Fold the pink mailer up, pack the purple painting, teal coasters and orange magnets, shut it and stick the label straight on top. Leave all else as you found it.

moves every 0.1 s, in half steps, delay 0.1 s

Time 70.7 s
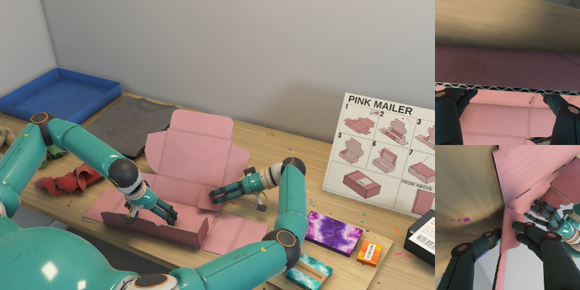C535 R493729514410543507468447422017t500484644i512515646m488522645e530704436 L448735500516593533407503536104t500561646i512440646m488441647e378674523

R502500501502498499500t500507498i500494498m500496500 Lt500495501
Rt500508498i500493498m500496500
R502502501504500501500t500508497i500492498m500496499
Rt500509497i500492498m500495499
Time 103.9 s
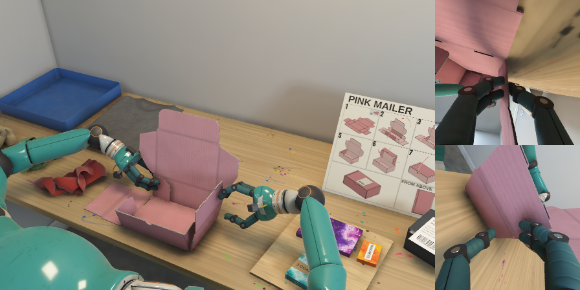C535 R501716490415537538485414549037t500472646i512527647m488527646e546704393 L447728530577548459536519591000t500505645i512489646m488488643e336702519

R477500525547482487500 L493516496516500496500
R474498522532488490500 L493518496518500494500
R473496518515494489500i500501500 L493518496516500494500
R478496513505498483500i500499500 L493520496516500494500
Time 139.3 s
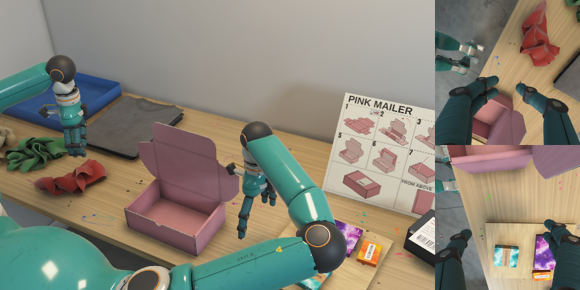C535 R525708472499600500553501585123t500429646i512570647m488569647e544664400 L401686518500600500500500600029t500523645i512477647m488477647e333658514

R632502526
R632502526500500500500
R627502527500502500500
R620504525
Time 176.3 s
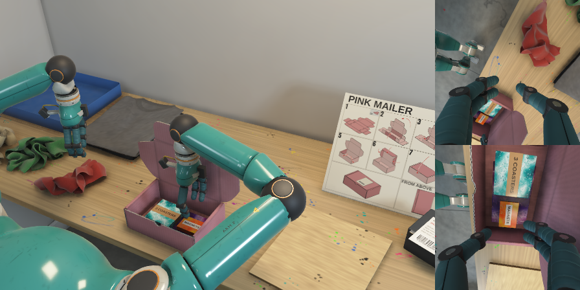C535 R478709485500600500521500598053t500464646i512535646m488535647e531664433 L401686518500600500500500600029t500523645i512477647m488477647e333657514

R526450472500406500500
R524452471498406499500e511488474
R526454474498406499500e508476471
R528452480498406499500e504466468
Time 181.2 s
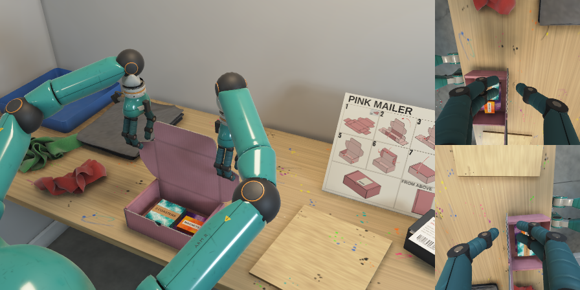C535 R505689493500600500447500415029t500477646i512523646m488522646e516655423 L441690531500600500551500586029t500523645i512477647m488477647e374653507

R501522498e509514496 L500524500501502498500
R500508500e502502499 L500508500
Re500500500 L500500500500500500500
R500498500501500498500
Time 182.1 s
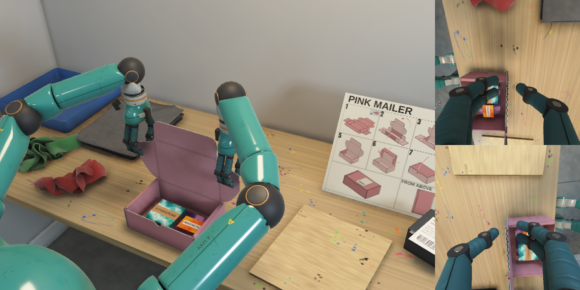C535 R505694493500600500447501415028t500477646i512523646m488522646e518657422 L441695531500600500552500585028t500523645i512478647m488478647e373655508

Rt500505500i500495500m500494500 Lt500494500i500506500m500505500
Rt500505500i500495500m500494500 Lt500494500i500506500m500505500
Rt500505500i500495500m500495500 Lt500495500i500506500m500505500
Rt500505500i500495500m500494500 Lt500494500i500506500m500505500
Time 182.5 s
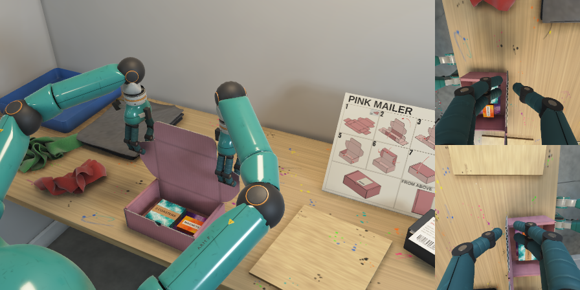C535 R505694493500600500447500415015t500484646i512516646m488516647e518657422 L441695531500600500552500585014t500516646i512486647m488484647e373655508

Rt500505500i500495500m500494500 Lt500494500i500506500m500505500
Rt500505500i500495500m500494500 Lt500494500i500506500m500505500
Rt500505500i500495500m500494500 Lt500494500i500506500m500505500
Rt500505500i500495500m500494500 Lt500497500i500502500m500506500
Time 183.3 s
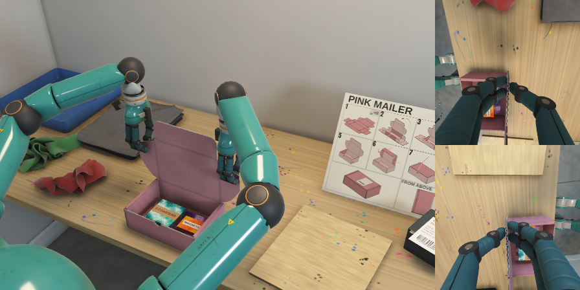C535 R505694493500600500447500415000t500490646i512507647m488507648e518657422 L441694531500600500552500585000t500510646i512493647m488493647e373655508

Rt500529482i500480489m500478488
hold
Rt500527483 Lt500473483
R500500500500502500500
R499500498500508500500m500477488 L499500498500494500500
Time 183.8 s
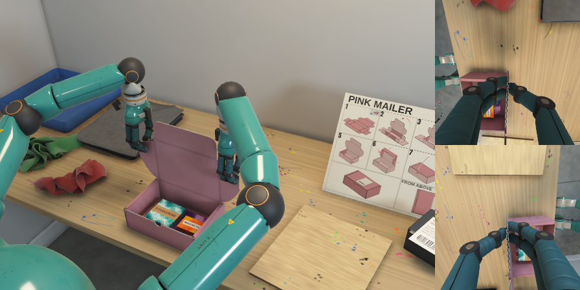C535 R505694493500600500447500415000t500493645i512507646m488507647e518657422 L441695531500600500552500585000t500507645i512494647m488493646e373655508

R497500495500514500500 L497500495500486500500
R494498492500526500500 L494498490500472500500
R490498489500538500500 L493498486500460500500
R487498486500550500500 L494500482500448500500
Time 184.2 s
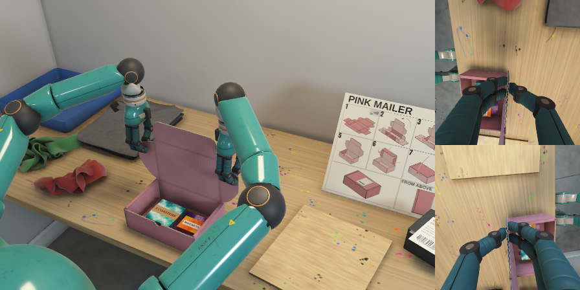C535 R504694492500600500435500424000t500493645i512506646m488507647e519657421 L440695529500600500538500592000t500507645i512494647m488493646e371654508

R483500487500560500500e505490487 L495500478500438500500e487484495
R478500488501568498500e501486490 L499500473500432500500e489484495
R474498489501572498500e500488494 L502498469500426500500e493490496
R473498493500572500500e497490497 L508500471500426500500e499490496
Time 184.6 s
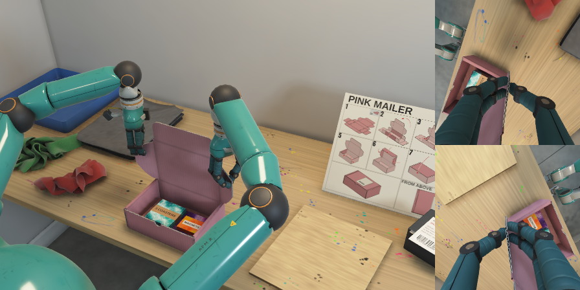C535 R501694489500600500411501455000t500493645i512506646m488507647e520656419 L439695525500600500499500600000t500507645i512494647m488493646e369652507

R472498497500572500500e494488500 L511498472500426500500e502486492
R471498501500574500500e491488504 L515498473500424500500e506486491
R470500505500574500500e490488508 L517500475500424500500e508490492
R473500507500570500500 L520500478500428500500e517488492
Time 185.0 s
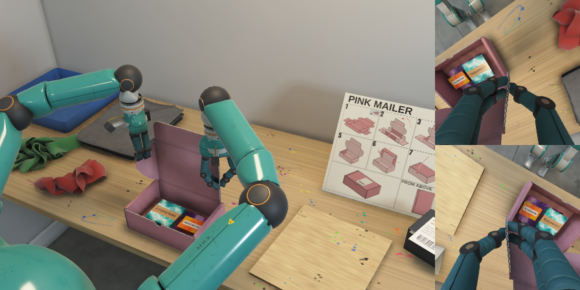C535 R495694488500600500400500507000t500493645i512506646m488507647e519653419 L441695519500600501446499584000t500507645i512494647m488493646e369650506

R477500510500566500500 L521500483500432500500e517490492
R479500511500558500500 L520500487501440498500e515488491
R483500510500550500500 L517500490501448498500
R485502500507534498500 L509502488505466495500
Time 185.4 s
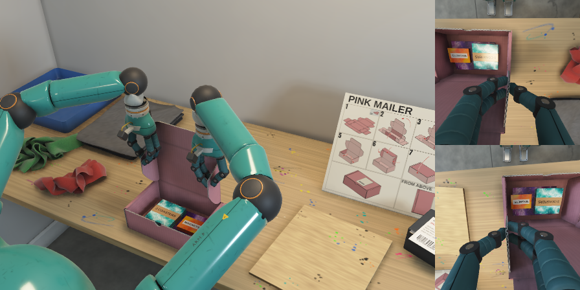C535 R490694490500600500415500553000t500493645i512506646m488507647e516651421 L445695516500600501412500548000t500507645i512494647m488493646e372647504

R488506491515516491500 L500506485512484493500
R487510480520504487500 L489512479520494489500
R486514476525500484500 L486516476527500484500
R482520473531500483500 L482520473532500481500
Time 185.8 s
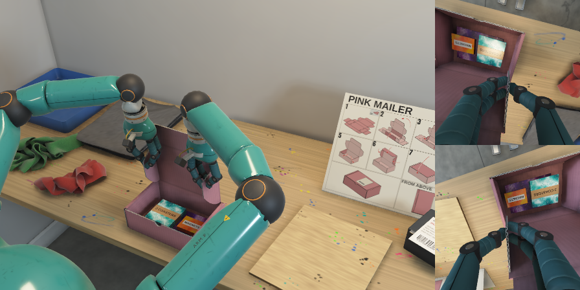C535 R487696488507599512425498566000t500493645i512506646m488507647e520650414 L445696512507599512405502532000t500507645i512494647m488493646e366645504

R483524471534500482500 L483524471532500481500
R483528471534500480500e518494461 L484528473534500480500i500521488m500521488
R484530473532500480500e512492470 L484532475534500480500
R486532476532500480500 L486534476532500481500
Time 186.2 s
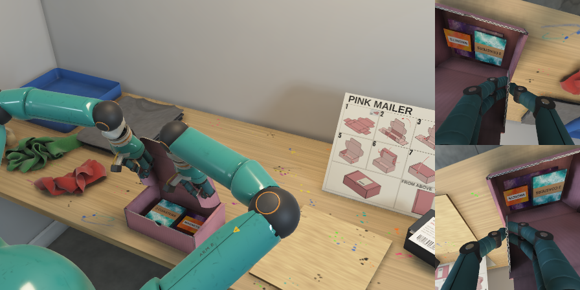C535 R483701482521591536424492564000t500493645i512506645m488507647e524649406 L442701506521591536406508534000t500507645i512495646m488493646e357644504

R487534478532500480500 L487536478532500481500
R490532483529500483500 L490534483529500483500
R491528487526500486500 L491530487526500486500e514502502
R493518494517500492500 L496520493517500492500e512500501
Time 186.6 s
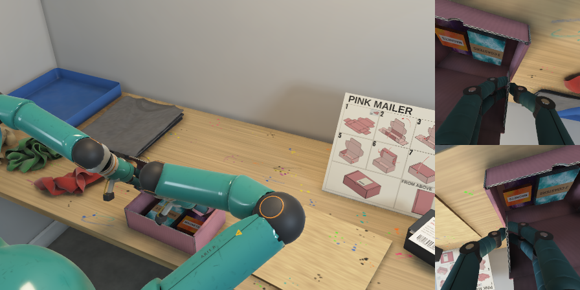C535 R481707478532577555422488562000t500493645i512506645m488507647e525650406 L439707502532577555408512537000t500507645i512495646m488493646e357645504

Le506500500
R500500500 L500502500
Rm500477487
L502502501500500500500
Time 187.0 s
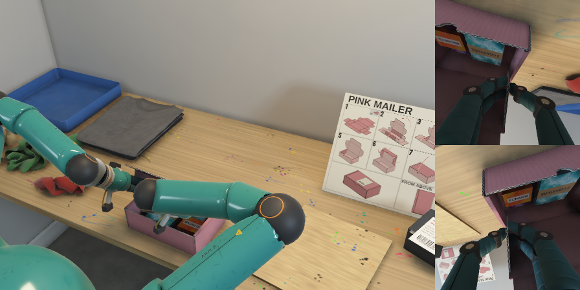C535 R481709477534573559422487561000t500493645i512506646m488507647e525651406 L439709501534573559408513538000t500507645i512494646m488493646e358645504

Rt500519489i500487493m500483491
R500500500501498498500t500506498i500496499m500495498
R501498498499498498500t500499500i500501500m500501500
R501498498497498497500t500498500i500502500m500502500
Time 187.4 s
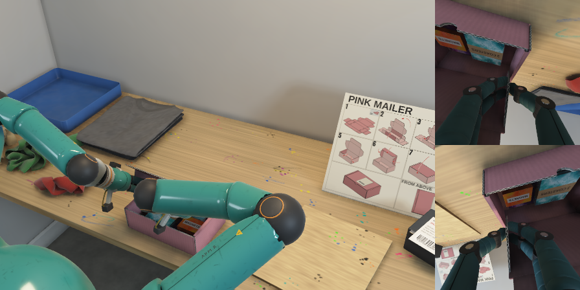C535 R481709477534573559422487561000t500492645i512507646m488507647e525651406 L439709501535573559408513538000t500507645i512494646m488493646e358645504

R501498498t500497500i500503500m500503500
R501498498498498499500t500497499i500505500m500505500
R501498498496496499500t500488499i500512501m500513500
R499496498497496497500t500488499
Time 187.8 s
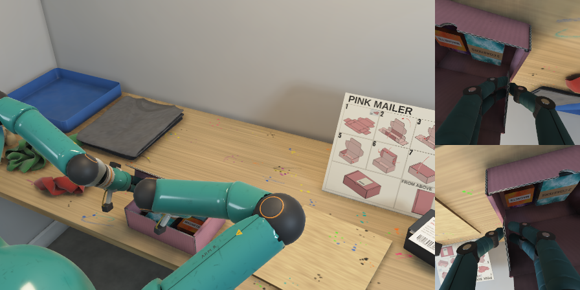C535 R481708476534574558420490560008t500486646i512510646m488511647e525651405 L439709501534573559408513538000t500507645i512494646m488493646e358645504

R499496496t500488499i500509501
R500496494495498495500t500496500
R500494492494496492500t500501500i500502500m500501500
R497490489493496488500
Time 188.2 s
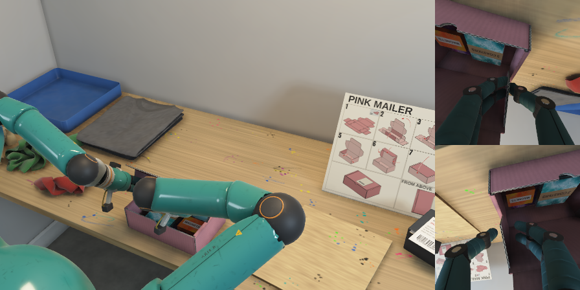C535 R481707475535574557419493558029t500474645i512520647m488521647e525650405 L439709501534573559408513538000t500507645i512494646m488493646e358645504

R494484484491500485500e478472513
R487480478489506487500
R486476476489510487500
R488476474491512487500
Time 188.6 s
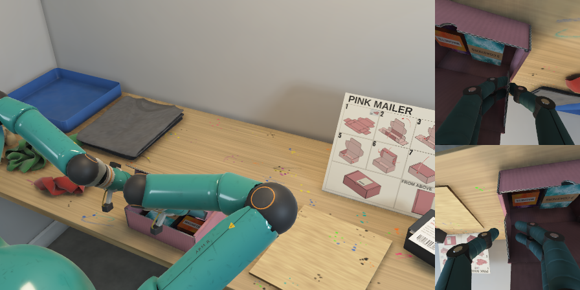C535 R479704472542574552419504558027t500477645i512521647m488521647e521645408 L439709501534573559408513538000t500507645i512494646m488493646e358645504

R497478472492512490500
R518486470496508493500
R537494468499504498500
R549498470498502506500
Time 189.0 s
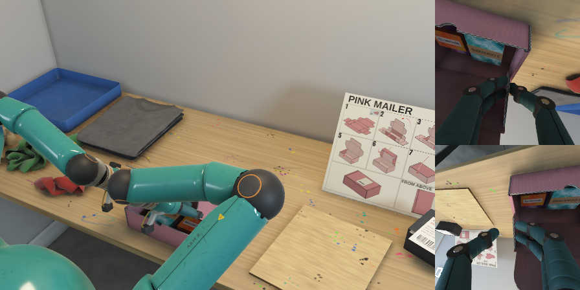C535 R481699465552573545425514564027t500477645i512521647m488521647e519641407 L439709501535573559408513538000t500507645i512494646m488493646e358645504

R550494476497500518500
R545488485493500542500
R539484494492500564500
R537480499491498580500e542546379
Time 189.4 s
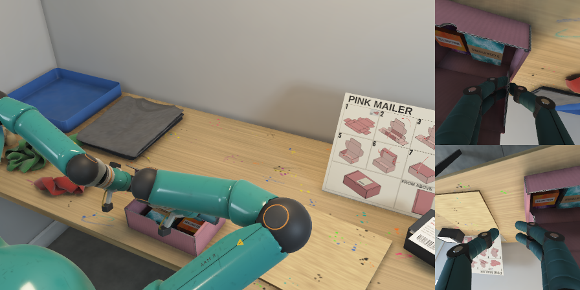C535 R489698460540581543423504564027t500477645i512521647m488521647e527645392 L439709501535573559408513538000t500507645i512494646m488493646e358645504

R534478503494498587500 Li500521489
R530476506493498591500
R525478507493498591500
R512482511494496594500
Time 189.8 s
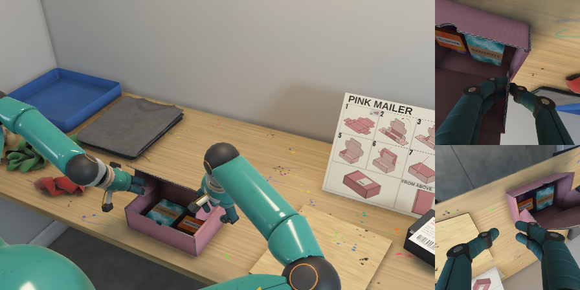C535 R495693461483591538434461564027t500477645i512521647m488521647e534655371 L439709501534573559408513538000t500507645i512494646m488493646e358645504

R498486516494496587500
R494490517495498565500
R491494512497498543500
R490498508498498532500
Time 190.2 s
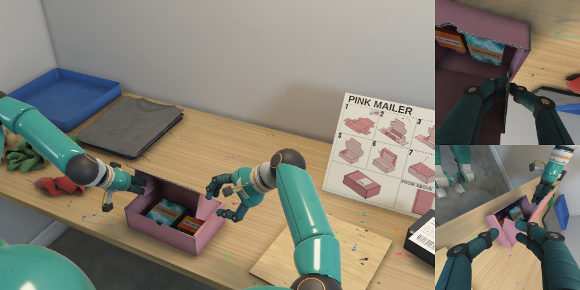C535 R495690464433566534466433566027t500477645i512521647m488521647e537662370 L439709501534573559408513538000t500507645i512494646m488493646e358645504

R490500508498498531500
R490498508498498531500
R489498510496498530500e509538513
R489498510496500530500e514564518
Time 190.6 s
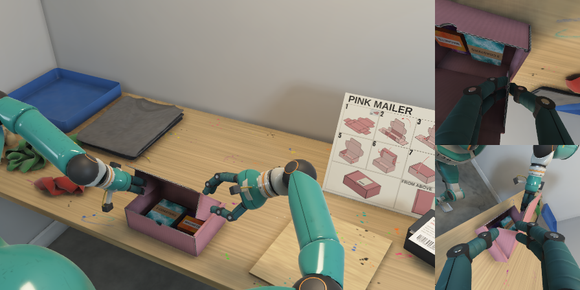C535 R493688466418547531484427567027t500477645i512521647m488521647e538668373 L439709501534573559408513538000t500507645i512494646m488493646e358645504

R492500508496500530500e514578516
R494498507499500529500e509576513 Le502502501
R492500508499498529500e505574512
R492500508497498528500e502572517
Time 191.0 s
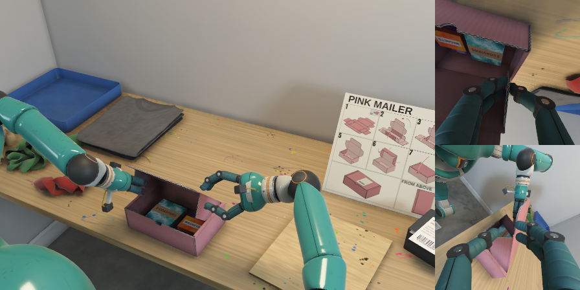C535 R491688467410531530498427568027t500477645i512521647m488521647e540680375 L439709501534573559408513538000t500507645i512494646m488493646e358645504

R489498510496498530500e498574514
R482498512497500534500e494584517
R471500515498500539500e488594524
R465498516499500527500e486574523
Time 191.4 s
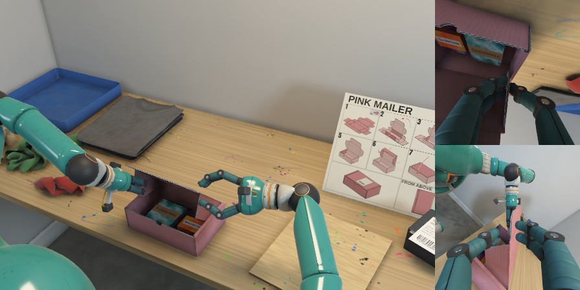C535 R487687470404507529516431570027t500477645i512521647m488521647e539702380 L439709501534573559408513538000t500507645i512494646m488493646e358645504

R461500515e488548522
R460498512499500502500e490534522
R464500511e491528520
R478500507e493518511
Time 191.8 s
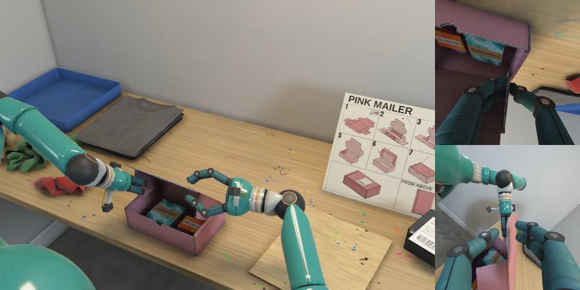C535 R478686473404499528522433571027t500477645i512521647m488521647e537711384 L439709501534573559408513538000t500507645i512494646m488493646e358645504

Re497506505
hold
hold
Rt500503501i500495500m500495500 Lt500479488i500516492m500517491
Rt500504501m500494500 Lt500493497i500505498m500506498
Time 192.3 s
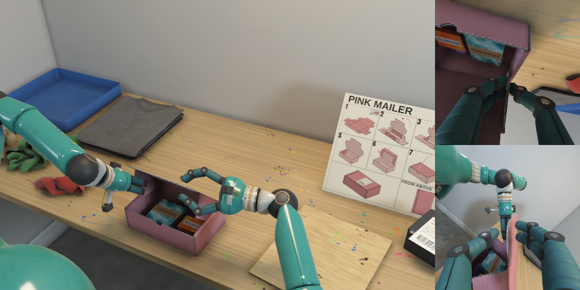C535 R477686473404499528522433571026t500477645i512520647m488521647e536712385 L439709501534573559408513538000t500507645i512494646m488493646e358645504

Rt500504500i500495500m500494500 L500500500t500501500i500499500m500499500
Rt500506500i500494500m500494500 Lt500502500i500498500m500498500
Rt500506500i500495500m500494500 Lt500503500i500497500m500497500
Rt500505500i500494500m500494500 Lt500503500i500496500m500496500
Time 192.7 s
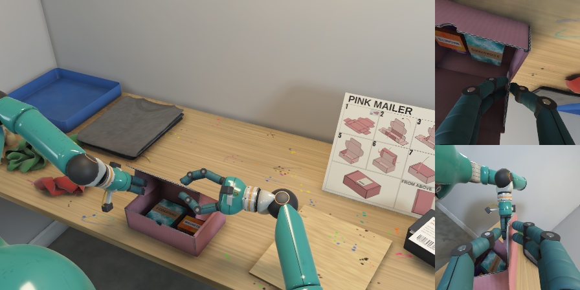C535 R477686473404499529522433571015t500483646i512514647m488514647e536711385 L439709501534573559408513538001t500510646i512493647m488491646e358645504

Rt500506500i500494500m500499500 Lt500512499i500487500m500488500
Rt500506500i500494500m500500499 Lt500521499i500481500m500482500
Rt500506500i500499499 Lt500522498m500485500
Rt500506500 Lt500512499
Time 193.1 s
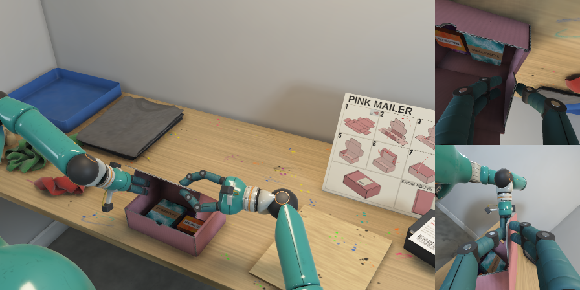C535 R477686473404499529522433571003t500490646i512510648m488512647e536711385 L439709501534573559408513538036t500529645i512477647m488476646e358645504

Rt500503498i500495498m500497499 Lt500501500
Rt500512493i500486495m500488496 Lt500496501
Rt500520486i500478490m500480491 Lt500496501
Rt500525484i500476488m500478490
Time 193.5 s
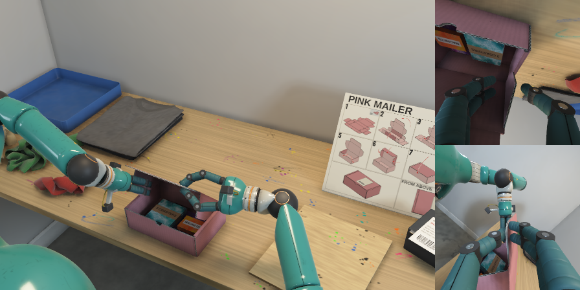C535 R477686473404499529522433571000t500494644i512508646m488509646e536711385 L439709501534573559408513538040t500530645i512472647m488472646e358645504

Rm500480490
hold
L498498499499502502500
L498498499501504504500
L498498499501506504500
L498498499501504504500
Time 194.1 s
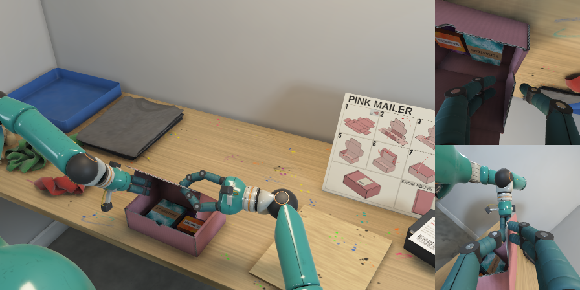C535 R477686473404498529522433571000t500494644i512507646m488509646e536712385 L439709501534574559409511539040t500529645i512472647m488472646e358644504

L496496499501504504500
L497494497503504505500
L495494497502504507500
L494492492505504512500
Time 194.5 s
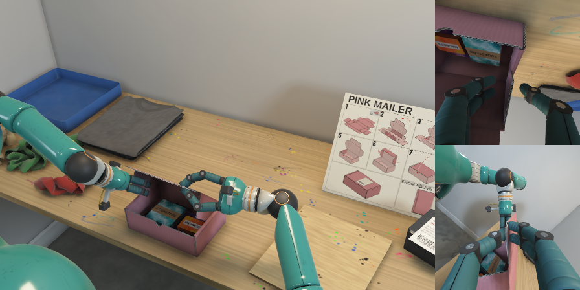C535 R477686473404498529522433571000t500494644i512507646m488509646e536712385 L438708501534574558410508542040t500529645i512472647m488472646e357644504

L490488489507502514500e516494496
L488484484507498514500e521496497
L487480478507494514500e534488490
L488476476509490515500
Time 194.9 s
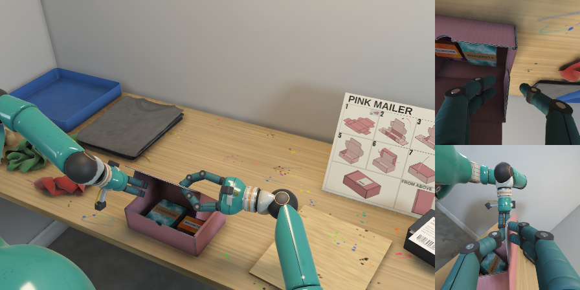C535 R477686473404498529522433571000t500494644i512507646m488509646e536712385 L435705498526574562410496543040t500529645i512472647m488472646e362641502

L483476477509488515500
L474480489506488510500
L462488504503492505500
L451494520
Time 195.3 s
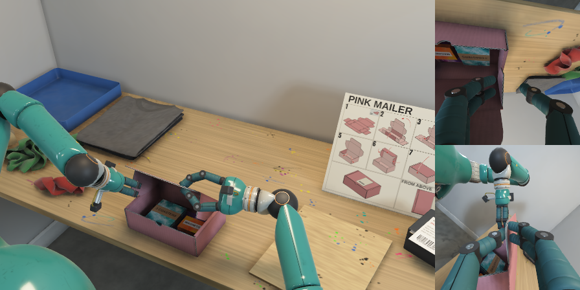C535 R477686473404498529522433571000t500494644i512507646m488509646e536712385 L431701494515573567408487536040t500529645i512472647m488472646e366638500

L448498532
L452502541492502498500
L463506546481506495500e399550515
L486510560463512490500
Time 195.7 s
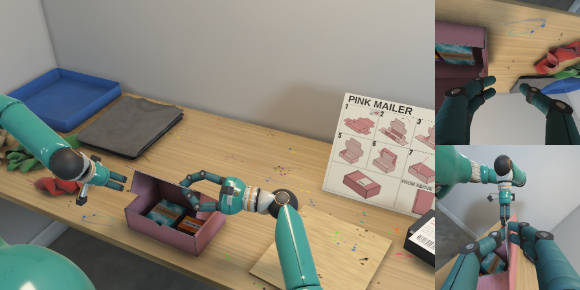C535 R477686473404498529522433571000t500494644i512507646m488509646e536712385 L421700500515574565407488535040t500529645i512472647m488472646e351641502

L507514574446516484500
L519514584433520478500
L525516587430522475500
L532518585430520473500
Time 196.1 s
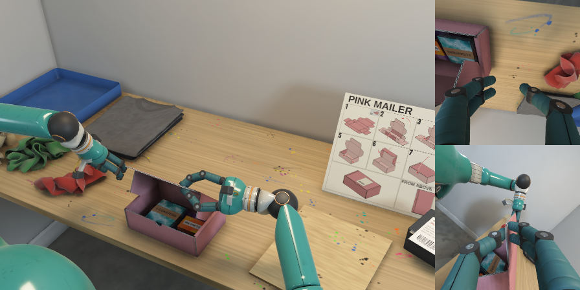C535 R477686473404498529522433571000t500494644i512507646m488509646e536711385 L421703514529590532412512545040t500529645i512472647m488472646e330654503

L535520579434520475500
Rt500523486i500477488m500480490 L551522565438514476500
L572526548438506477500e591548540
L596532529439498480500e610552537
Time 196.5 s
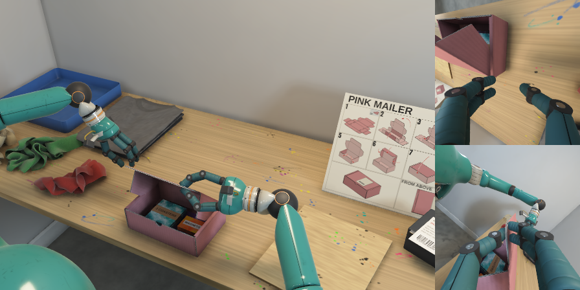C535 R477686473404498529522433571000t500494644i512507646m488509646e536711385 L429707530547586482423550540040t500529645i512472647m488472646e335663508

Re499502502 L609536516443492481500e618574531
L614536505448490484500e619596521
L610534500452490487500e621604505
L604530484463492490500e604584490
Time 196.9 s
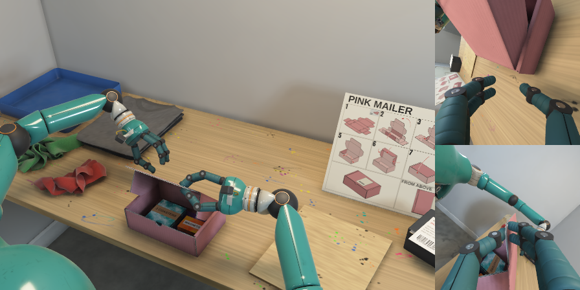C535 R477686473404498529522433571000t500494644i512507646m488509646e536712385 L455715533559561448432573507040t500529645i512472647m488472646e368685515

L596526463477494492500e580558488
L592516448489496495500e557536486
L588514440e545522485
L583510437e542506488
